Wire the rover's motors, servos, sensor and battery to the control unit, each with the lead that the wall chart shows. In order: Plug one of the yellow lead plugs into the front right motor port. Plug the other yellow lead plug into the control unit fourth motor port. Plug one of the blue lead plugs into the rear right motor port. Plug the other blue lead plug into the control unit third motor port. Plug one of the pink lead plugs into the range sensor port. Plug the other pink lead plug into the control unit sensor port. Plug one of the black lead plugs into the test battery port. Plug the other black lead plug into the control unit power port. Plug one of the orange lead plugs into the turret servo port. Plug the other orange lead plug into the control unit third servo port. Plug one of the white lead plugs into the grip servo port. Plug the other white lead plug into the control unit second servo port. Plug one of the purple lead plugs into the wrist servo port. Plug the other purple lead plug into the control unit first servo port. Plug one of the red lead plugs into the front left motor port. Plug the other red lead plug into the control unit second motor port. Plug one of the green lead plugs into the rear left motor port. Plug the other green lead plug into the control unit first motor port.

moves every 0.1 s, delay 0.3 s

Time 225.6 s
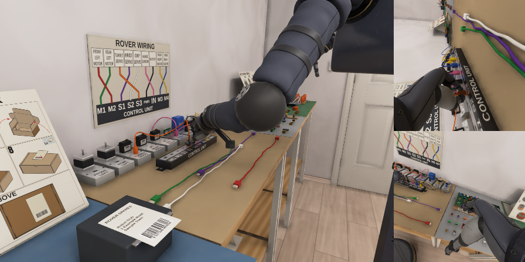C515 R623514561481594472417499555096t515488623i521606624m504606625r487607622l472604602e725463529 L494576487434567536459508409000t513464623i516443625m507455563r490457556l478458551e529523373

L496511496500499498500
hold
hold
L496509497498501499500t507476490i506528486
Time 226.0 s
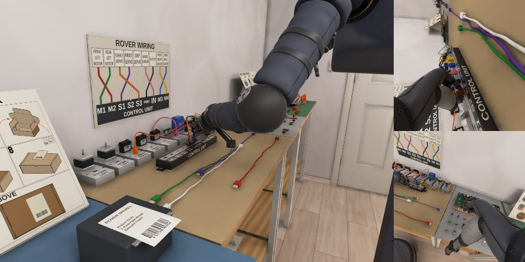C515 R623514561481594472417499555096t515488623i521606624m504606625r487607622l472604602e725463529 L494577487433567533460504409000t510463622i516443626m507455563r490457556l478458551e530524374

L497508498497502500500t502492498i501510497
L498506499497503500500t500501500i500499500
L498504500498503500500t500502500i500498500
Lt501503500i500497500
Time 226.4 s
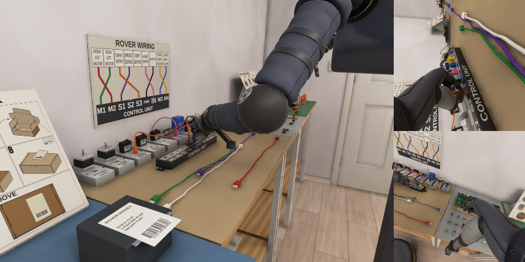C515 R623514561481594472417499555096t515488623i521606624m504606625r487607622l472604602e725463529 L494577487434567534459506409000t510463622i516442626m507455563r490457556l478458551e529524374

L500503500499501499500t500504500i499496500
L503498498
L509491495499501500500t500501500i500496500
L518477491499502501500t501500500i500497500m500500502r500501501l500501501
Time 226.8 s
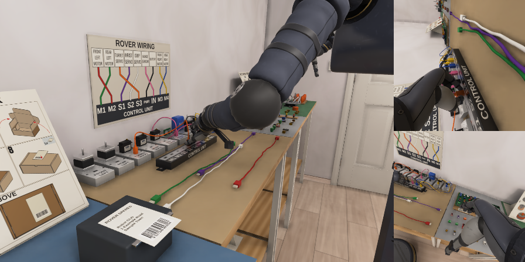C515 R622514561481594472417500555096t515488623i521606624m504606625r487607622l472604602e725463529 L494577487434567535456504410003t509466623i516441625m507455563r490457556l478458551e526522374

L526465485498502501500t503500501i500499500r500502504l500500503e507490478
L531457477497501500500t504501501m500501507l500501504e506483472
L530455470497501498500t504501501m500501504r500501507e501473469
L517465465496501495500m500501506l501502504
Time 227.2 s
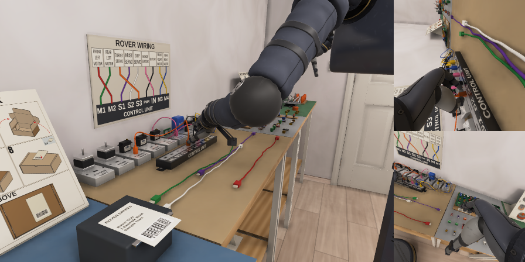C515 R622514561481594472417500555096t515488623i521606624m504606625r487607622l472604602e725463529 L500571484435568535454503411008t510469623i515435626m507455564r490458557l478459552e527518368

L502479461494501493500m500500505r500500504
L495485461494502491500m500500505r500500502l501501503e481438475
L493489464495502491500e488443479
L491493468495502492500e494452484
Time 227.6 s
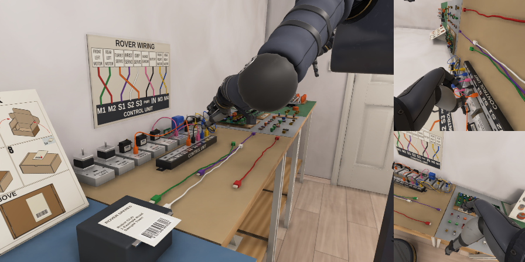C515 R623514561481594472417500555096t515488623i521606624m504606625r487607622l472604602e725463529 L510555472438571533453500412009t514470624i515435626m507457569r490460564l478460556e526508358

L490496470495502493500l500500501e502464486
L488496470495501493500e516484483
L486497466494501492500e529503479
L485497460494501491500e536513480
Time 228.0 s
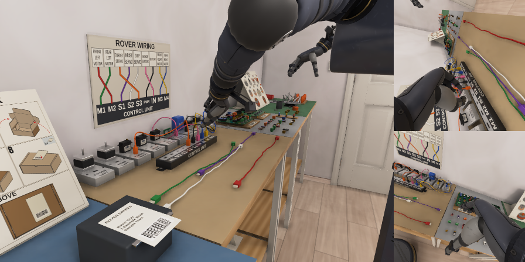C515 R622514561481594472417500555096t515488623i521606624m504606625r487607622l472604602e725463529 L507551455450581529449499414009t514470624i515436626m507457574r490460566l479461559e521481347

L486496457494502490500e536517484
L483497451492503488500e533523490
L480499443491504486500e528529497
L479502438490504484500e519531504
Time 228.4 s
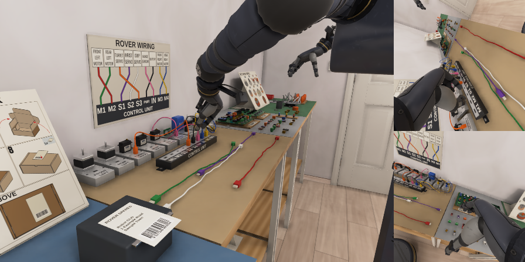C515 R622514561481594472417500555096t515488623i521606624m504606625r487607622l472604602e725463529 L502550440461589523448499415009t514470624i515436626m507457574r490460566l478461560e535484339

L479505436489503484500e508530510
L478509436488503484500e497526514
L479514437488503485500e486510511
L479519439488504485500e476494508
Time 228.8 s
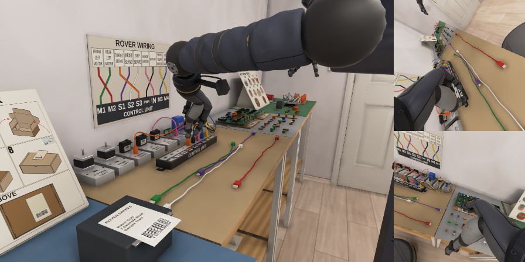C515 R623514561481594472417500555096t515488623i521606624m504606625r487607622l472604602e725463529 L496549419478596515443500418009t514470624i515436626m507457574r490460566l479461560e544493338

L480524441487504486500e470486508
L483531451489503489500e471490511
L487536465491502492500e473494513
L493535480494501496500e480498511
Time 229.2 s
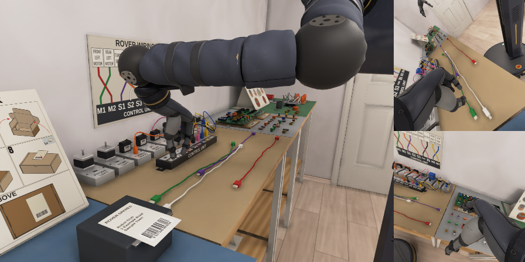C515 R622514561481594472417500555096t515488623i521606624m504606625r487607622l472604602e725463529 L488555392500600501439501421009t514470624i515436626m507457574r490460566l479461560e540499342

L497529491e488504509
L500518497e496505505
L500507500
hold
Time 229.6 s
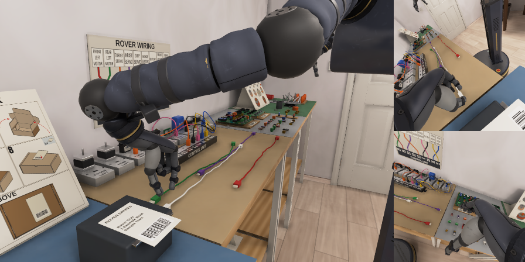C515 R622514561481594472417500555096t515488623i521606624m504606625r487607622l472604602e725463529 L483570376513599489436500423009t514470624i515436626m507457574r490460566l479461560e529497348

L500500500500500500500
hold
hold
L500500502500506500500
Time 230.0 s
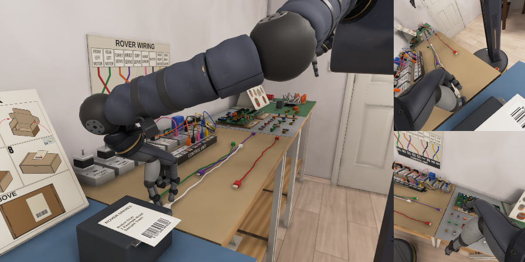C515 R622514561481594472417500555096t515488623i521606624m504606625r487607622l472604602e725463529 L483573375513599489436500423009t514470624i515436626m507457574r490460566l479461560e528497348

L500500505500513500500
L500500509500520500500
L501500511500526500500
L501500511500531500500
L501500512500533500500
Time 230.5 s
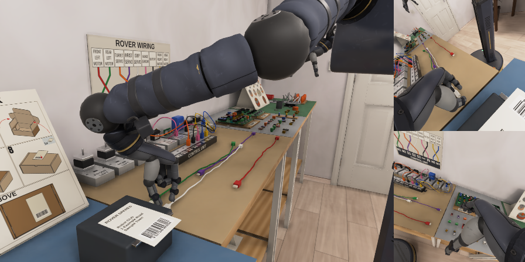C515 R622514561481594472417500555096t515488623i521606624m504606625r487607622l472604602e725463529 L483573377511599488427500432009t514470624i515436626m507457574r490460566l479461560e527497349

L501499513500534500500
L501499512500535500500
L501500512500534500500e484489511
L501500512500533500500e486490510
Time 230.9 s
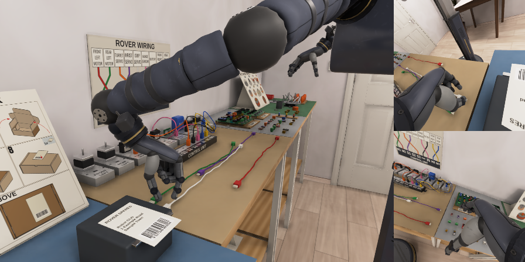C515 R622514561481594472417500555096t515488623i521606624m504606625r487607622l472604602e725463529 L483573382504599484404500471009t514470624i515436626m507457574r490460566l479461560e520495354

L501499511500531500500
L501500510500527500500
L501500507500521500500
L501500505500515500500
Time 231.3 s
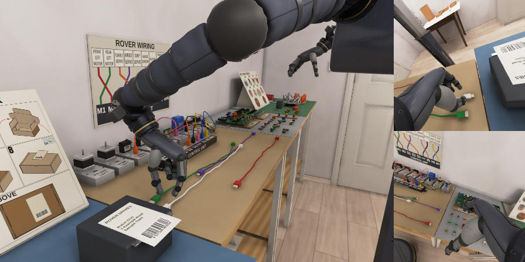C515 R622514561481594472417500555096t515488623i521606624m504606625r487607622l472604602e725463529 L483573387495599484403499526009t514470624i515436626m507457574r490460566l479461560e513490359

L500499503500508500500
hold
L500500500
hold
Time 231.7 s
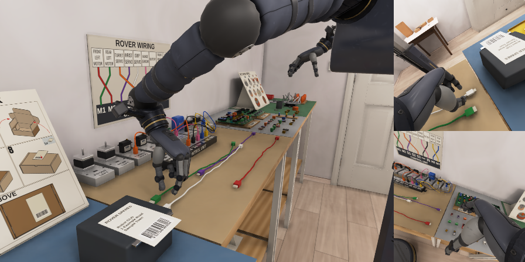C515 R622514561481594472417500555096t515488623i521606624m504606625r487607622l472604602e725463529 L484573389491599485412499548009t514470624i515436626m507457574r490460566l479461560e511489360

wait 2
Le496495502
Le491485504
Le487479507
Le487478508
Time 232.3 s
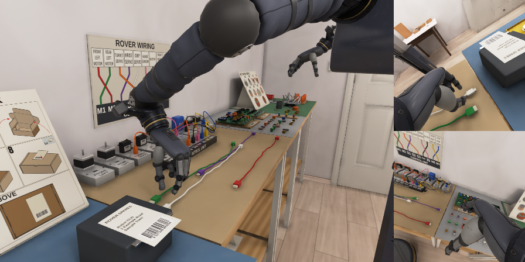C515 R622514561481594472417500555096t515488623i521606624m504606625r487607622l472604602e725463529 L484573390491599485412500548009t514470624i515436626m507457574r490460566l479461560e511488361

Le489481508
Le491486508
Le493489507
Re500503500 Le494490506
